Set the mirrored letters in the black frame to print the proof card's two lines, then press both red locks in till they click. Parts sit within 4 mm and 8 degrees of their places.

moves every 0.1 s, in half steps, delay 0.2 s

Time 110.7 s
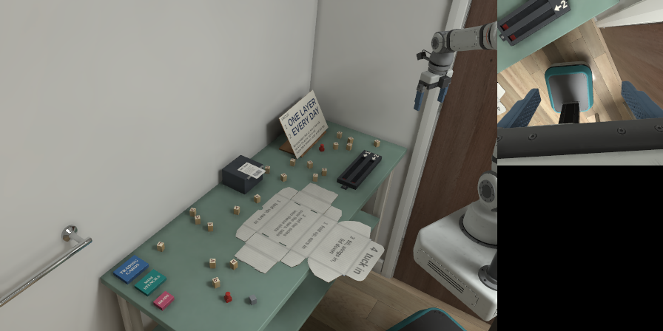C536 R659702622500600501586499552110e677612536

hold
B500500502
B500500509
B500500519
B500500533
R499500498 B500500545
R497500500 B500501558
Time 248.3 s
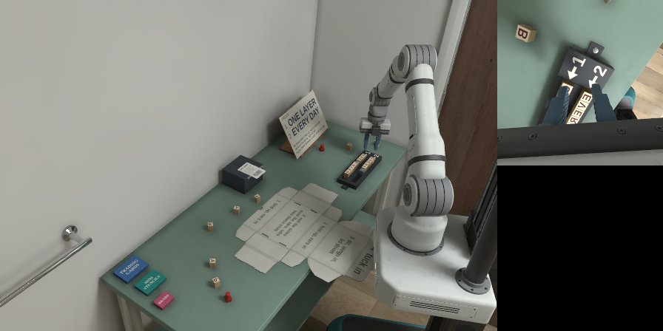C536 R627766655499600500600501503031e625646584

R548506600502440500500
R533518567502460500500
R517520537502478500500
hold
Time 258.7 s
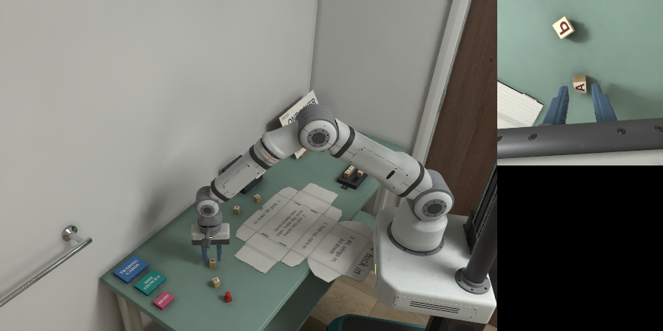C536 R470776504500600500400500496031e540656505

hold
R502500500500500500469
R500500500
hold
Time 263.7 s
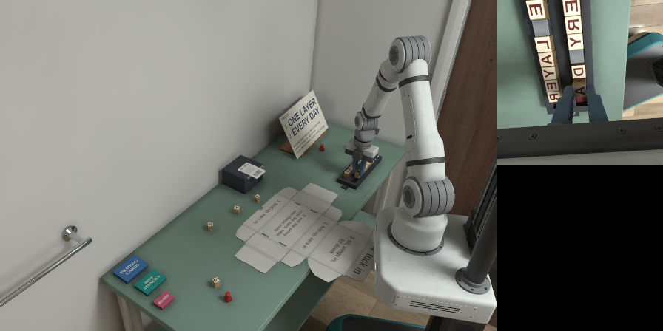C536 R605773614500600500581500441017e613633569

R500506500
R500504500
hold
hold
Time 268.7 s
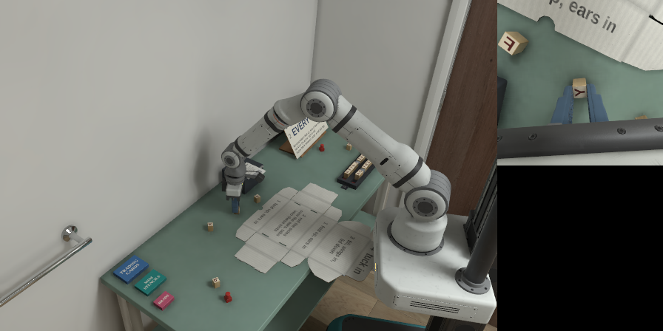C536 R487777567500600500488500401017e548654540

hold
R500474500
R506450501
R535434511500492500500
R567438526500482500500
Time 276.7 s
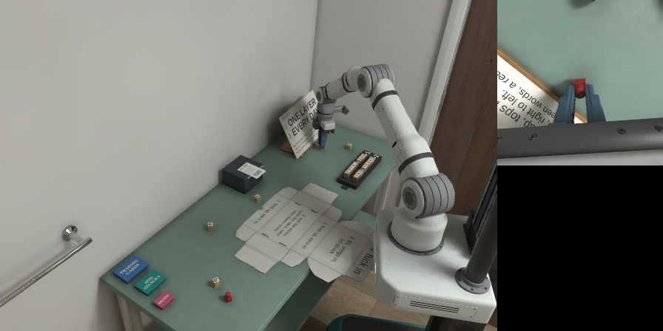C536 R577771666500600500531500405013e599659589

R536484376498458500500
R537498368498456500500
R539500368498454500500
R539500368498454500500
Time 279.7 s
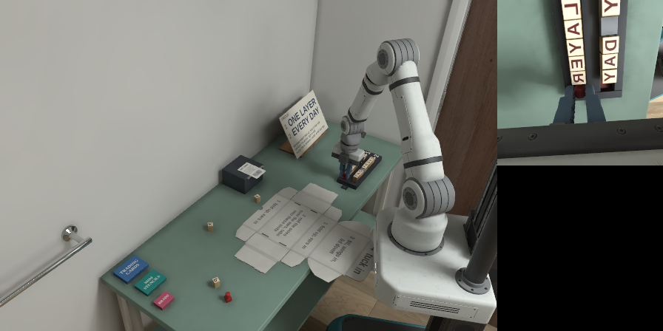C536 R592775613500600501581500441013e605635570

R500532500
hold
hold
R500516500
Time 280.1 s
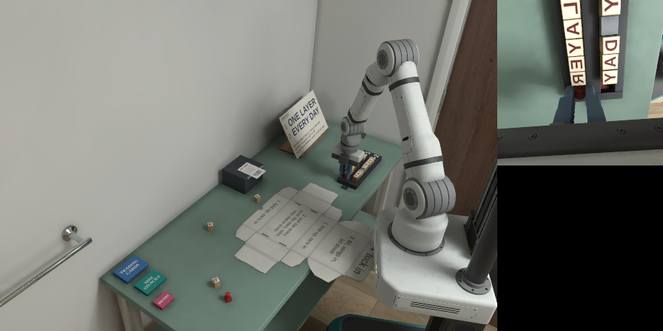C536 R592776613500600501581501441013e604635571

R500506500
R500500500
R500496500
hold
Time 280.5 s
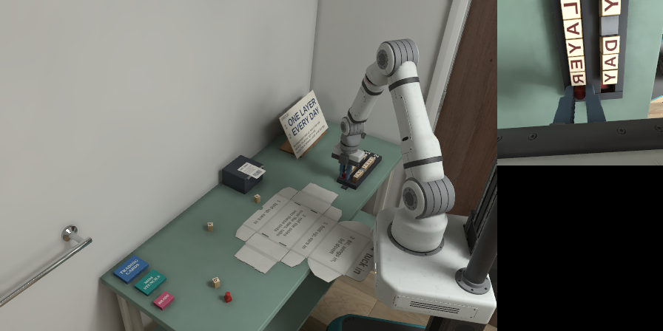C536 R592776613500600501581500441013e605635570

hold
R500496500498500502518
hold
hold
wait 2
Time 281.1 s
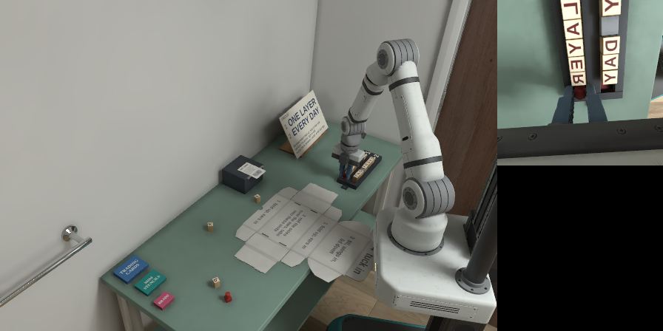C536 R592775613499600500581501441025e605635570

hold
R498488498
R497464495
R478452473
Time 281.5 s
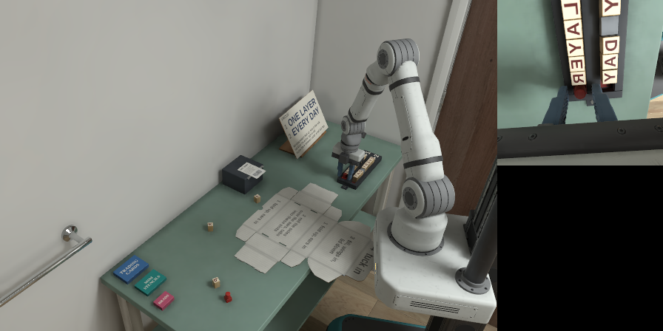C536 R592775613499600500581500441031e605634570

R451460434
R429478405500500498500
R420490393
R417498391
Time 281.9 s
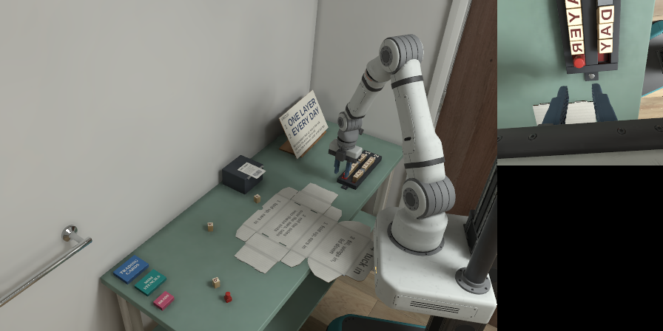C536 R583767601500600500581500441031e601627558

R417500389
R417500389
R417498389
R417498391
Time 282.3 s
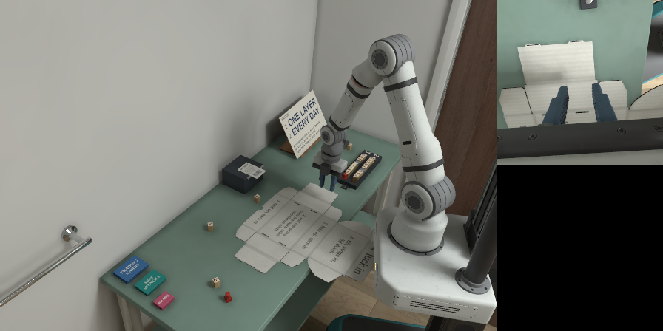C536 R565766578500600501581500441031e591624546

R417498391
R417500391
R415500391500500500500
R415500391
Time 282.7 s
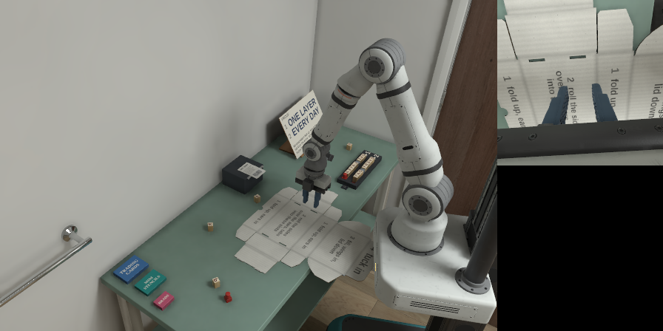C536 R548766556500600500581500441031e582623533

R415498391
R415498391
R415500391
R415500389
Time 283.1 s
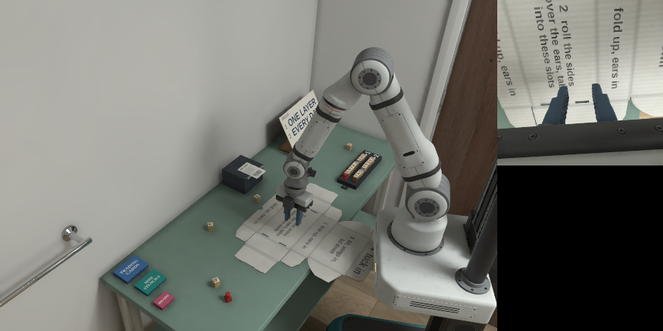C536 R528766530500600501581500441031e573625520

R413500390
R413500390
R413500390
R413498388
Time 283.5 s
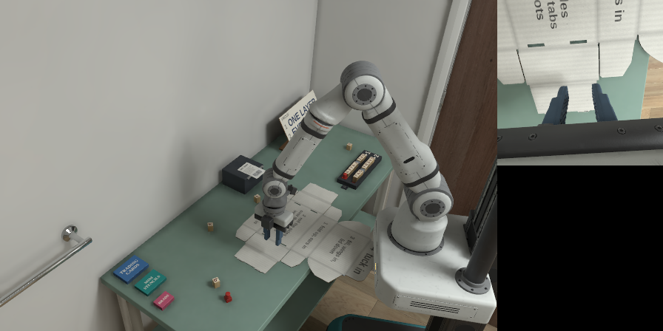C536 R513765510500600501581500441031e565629508

R415498389
R417500391500498502500
R416502395
R430508411
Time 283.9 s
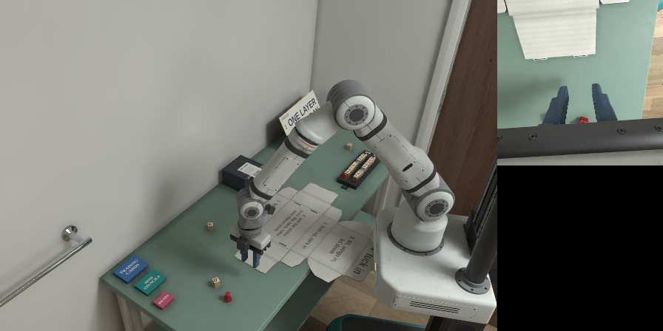C536 R495765487500600501581500442031e557637496

R452518439
R476520468
R492510489
R498502498
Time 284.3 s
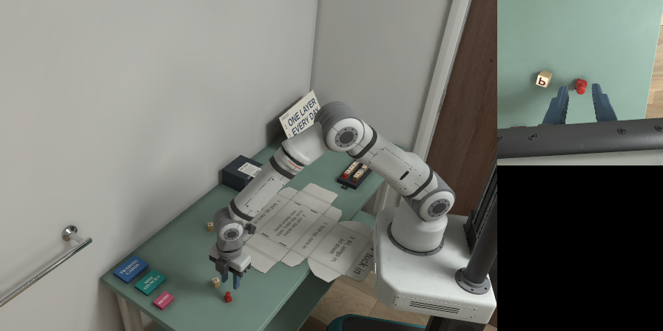C536 R484768473500600501582501442031e550645488

hold
hold
R498504500500514500500
R496506497500530500500
R495510495500542500500
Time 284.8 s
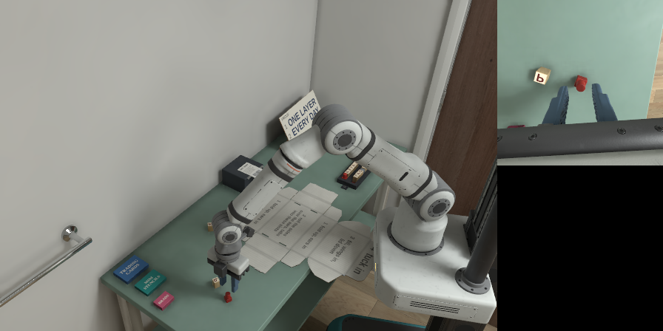C536 R484768473499600500581501441031e550646488

R493512493500548500500
R495518493500546500500
R497526493500538500500
R497532495500524500500
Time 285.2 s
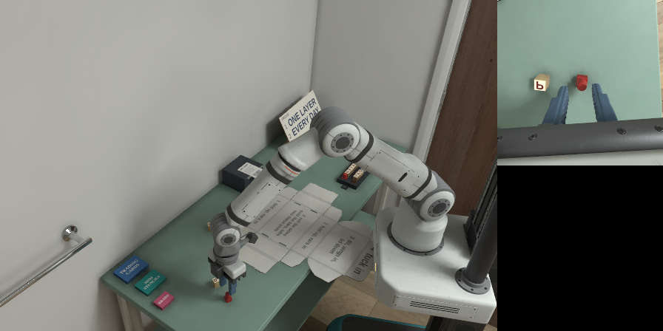C536 R483771471500600500556500417031e548648487

R498530500500510500469
R500520500
hold
hold
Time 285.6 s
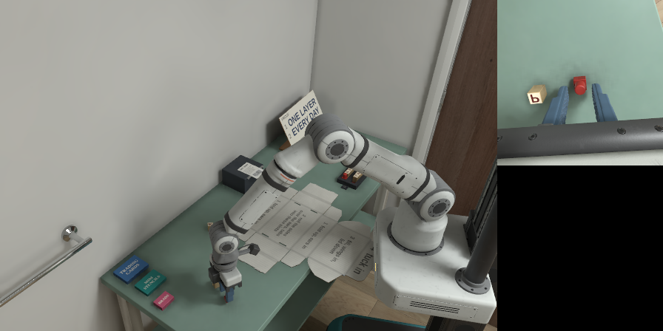C536 R482777471500600500547500412024e546652486

hold
hold
hold
hold
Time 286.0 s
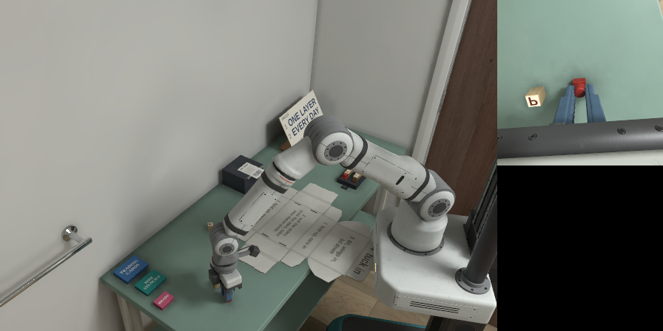C536 R482777471500600500547500412013e545652486

R500474502
R503450505
R524434528500496500500
R549438556500494500500
R571460581500492500500
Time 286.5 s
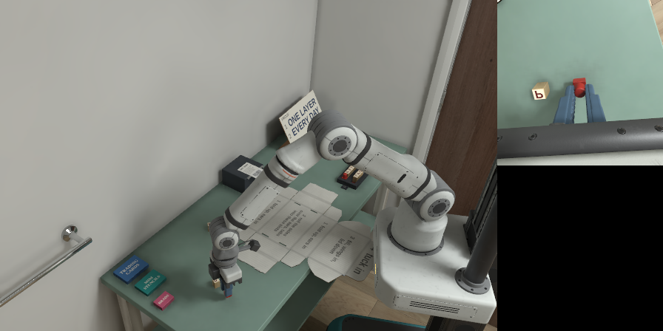C536 R484769473500600500548500412013e550646488

R583484595500492498500
R586498601500490498500
R586500603500490500500
R588500602500490500500
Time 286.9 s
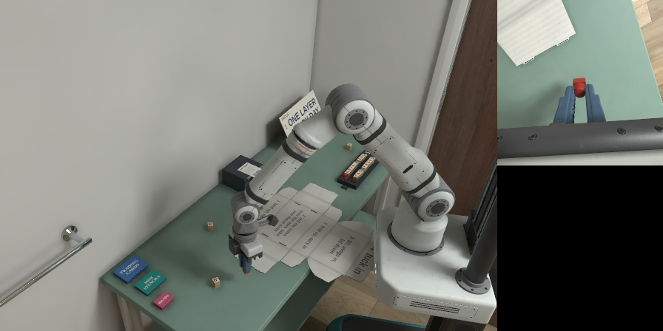C536 R500764492500600500553500415013e560634499

R589500600500492498500
R586500601502490498500
R586500601502490500500
R588498602500490500500
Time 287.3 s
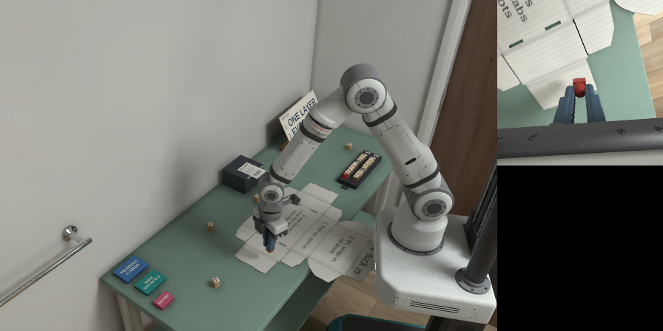C536 R518764513500600500559500419013e569627510

R588498602500490498500
R586500601500490498500
R584500601502492500500
R586500601502492500500
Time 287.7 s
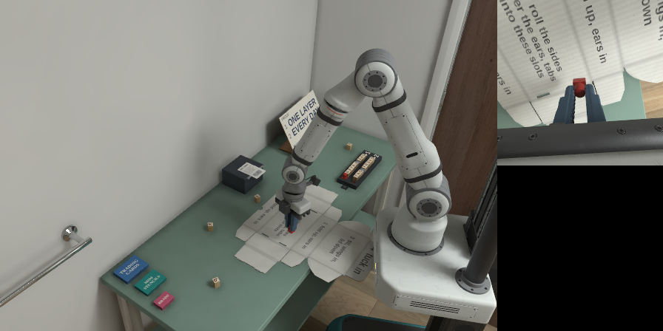C536 R537764534500600499565500424013e578622521

R586500601500490500500
R586500601500490498500
R584500603502490498500
R584500603502490498500
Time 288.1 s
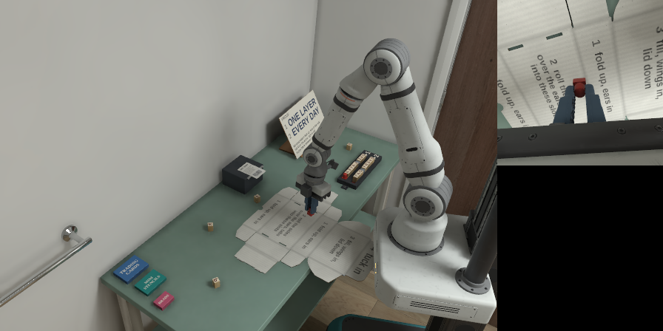C536 R555764555499600499570500428013e587620533

R586500603500490500500
R586500603500490500500
R586500605502490498500
R584500605502490498500
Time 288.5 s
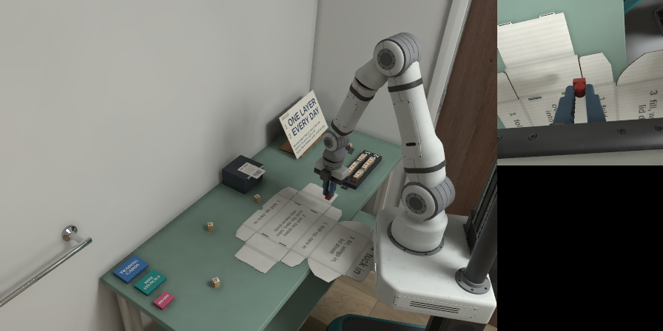C536 R576764579499600499575500434013e597621544

R584500605500492500500
R584500603500492500500
R577504596502492498500
R556514571502492498500
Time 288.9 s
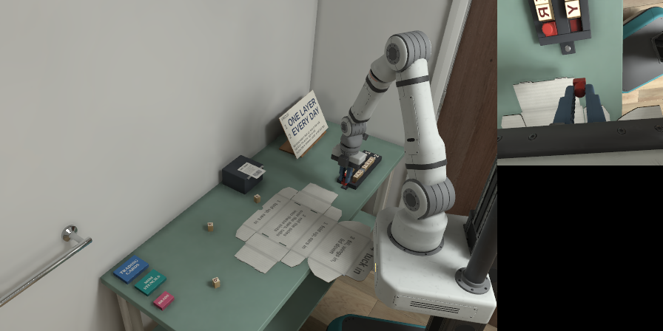C536 R591764597499600499579500438013e607624555

R534524543
R515518522
hold
hold
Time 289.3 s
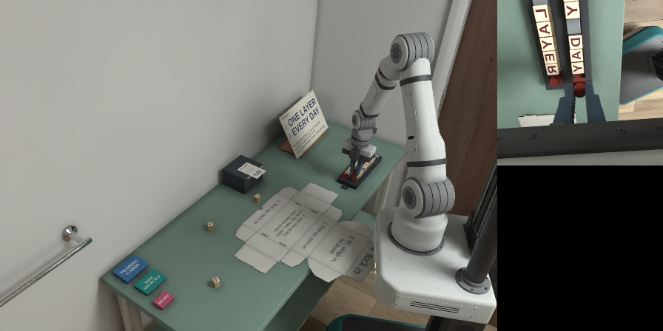C536 R600767607500600500581500441013e611628562

R498500500
R498502500
R496508497
R497514495
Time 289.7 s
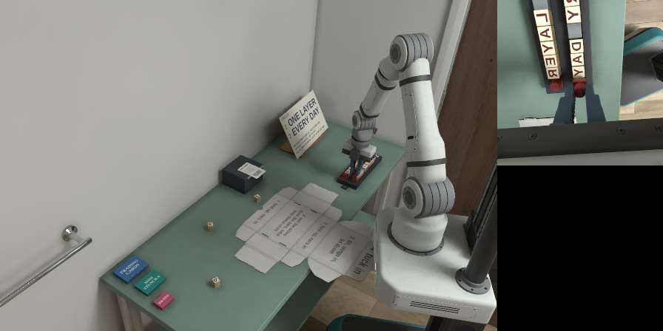C536 R600767607500600500581500441013e611628562

R496518497
R500520500
R500520502500498500500
R502518500
